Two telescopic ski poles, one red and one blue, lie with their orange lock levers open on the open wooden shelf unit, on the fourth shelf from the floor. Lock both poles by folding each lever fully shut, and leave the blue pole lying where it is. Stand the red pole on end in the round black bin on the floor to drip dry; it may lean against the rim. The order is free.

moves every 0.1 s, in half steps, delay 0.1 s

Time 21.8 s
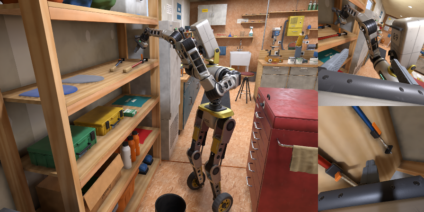C520 R446547729442577529437436545000e530517665 L538524592499507600599487502110e574582529

R543500500491510492500
R541500500491510492500
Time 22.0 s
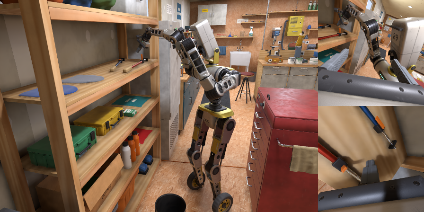C520 R451547730446579528437439549000e531516664 L537524593499507600599487502110e574582529

R540502502491508492500
R538502502493508493500
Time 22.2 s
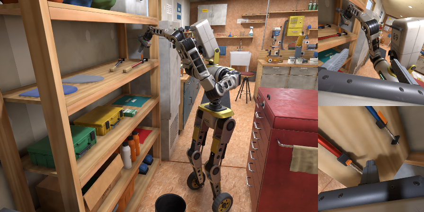C520 R456547730449581528438443553000e533516663 L538524592499507600599487502110e574582529

R525500499
R508500500498502498500
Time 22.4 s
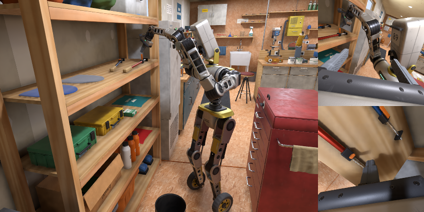C520 R460548730452583527438446557000e534515663 L537524593499507600599487502110e574582529

hold
hold
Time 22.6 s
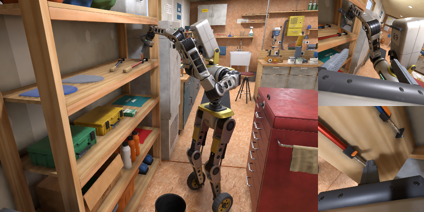C520 R461547730453584527438447557000e534515662 L538524592499507600599487502110e574582529

hold
hold
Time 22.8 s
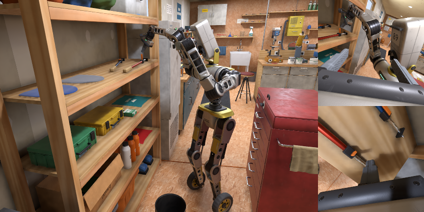C520 R461548730453584527438447558000e534515663 L537524593499507600599487502110e574582529

R499518494e505498495
R498534487
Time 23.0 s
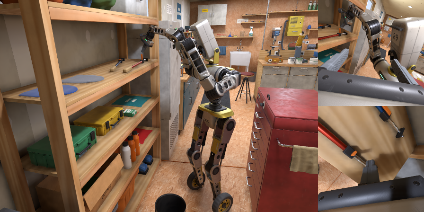C520 R461548730453584527438447558000e534515663 L537524592499507600599487502110e574582529

R499538484
R498534481
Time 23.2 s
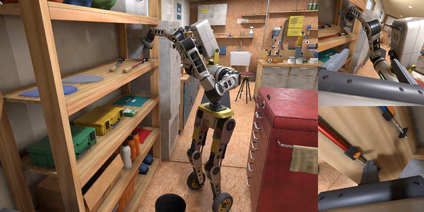C520 R461552728453584527438447558000e535515661 L538524593499507600599487502110e574582529

R496514477
R496496471
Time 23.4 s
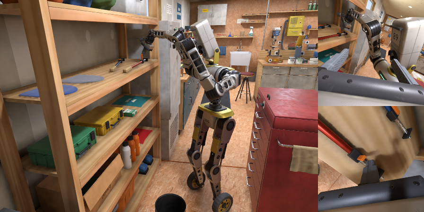C520 R461555726453584527438447558000e535516659 L537525592499507600599487502110e574582529

R494492466
R493498464
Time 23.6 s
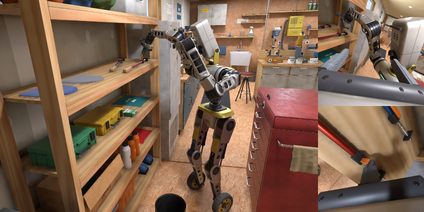C520 R460554723453584527438447558000e535517657 L538524593499507600599487502110e574582529

R493506466
R495512473
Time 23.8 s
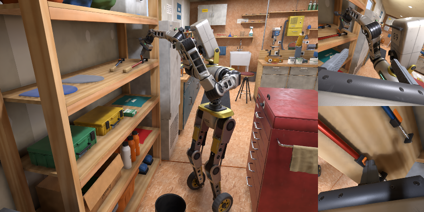C520 R459554719453584527438447558000e535518654 L537525593499507600599487502110e574582529

R496516479
R497520485
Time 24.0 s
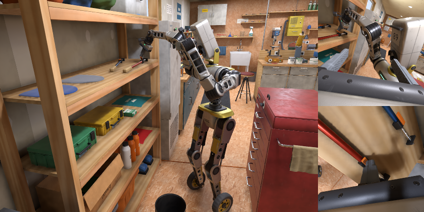C520 R459556716453584527438447558000e536519652 L537525592499507600599487502110e574582529

R498522489
R498520489
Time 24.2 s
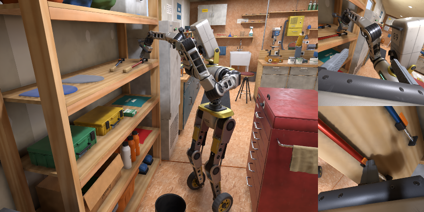C520 R458558715453584527438447558000e536520650 L537524593499507600599487502110e574582529

R499512494
Re505496503
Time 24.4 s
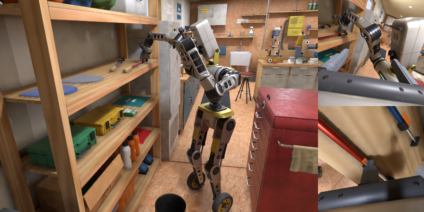C520 R458560714453584527438447558000e536521649 L538524593499507600599487502110e574582529

hold
hold
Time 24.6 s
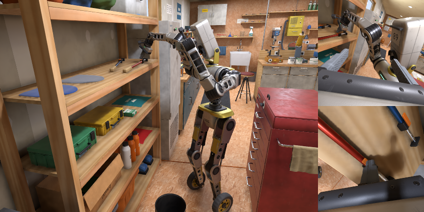C520 R458560714453584527438446557000e536521649 L538525593499507600599487502110e574582529

hold
R500504500e482518486
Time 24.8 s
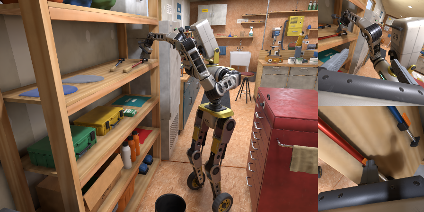C520 R458560714453584527438446557000e537520649 L538525593499507600599487502110e574582529

Re465538473
Re455548471
